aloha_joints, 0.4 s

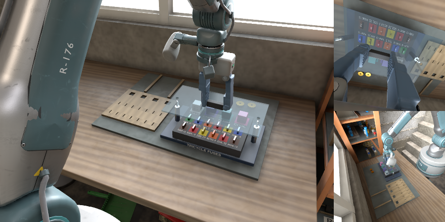R joints 7 30 103 0 47 -7, 568 -69 125, 0 0 -100, 1 100 0, 49. Torso joints 144. Base. Camera -29 -254 559, 71 37 -60, 44 -90 -4
[0.126, 0.527, 1.793, -0.003, 0.822, -0.115, 0.54, 0.144, 0.000, 0.000, 0.000]

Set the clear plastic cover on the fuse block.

[0.127, 0.532, 1.798, -0.005, 0.810, -0.113, 0.44, 0.144, 0.000, 0.000, 0.000]
